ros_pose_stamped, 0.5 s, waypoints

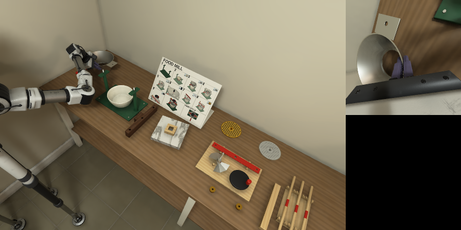R 866 164 866, 55 -17 -82, -72 -59 -36, 5. Base. Camera 152 -862 1786, 56 30 -77, 56 -82 8
pose: {position: {x: 0.8655, y: 0.1639, z: 0.8662}, orientation: {x: -0.843, y: 0.446, z: -0.296, w: 0.059}}
gripper: {position: 0.0045}
base: {forward: 0.0000, left: 0.0000, turn_left: 0.000}

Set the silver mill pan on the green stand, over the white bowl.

pose: {position: {x: 0.8964, y: 0.0715, z: 1.0180}, orientation: {x: -0.841, y: 0.448, z: -0.298, w: 0.064}}
gripper: {position: 0.0000}
base: {forward: -0.0001, left: -0.0003, turn_left: 0.000}
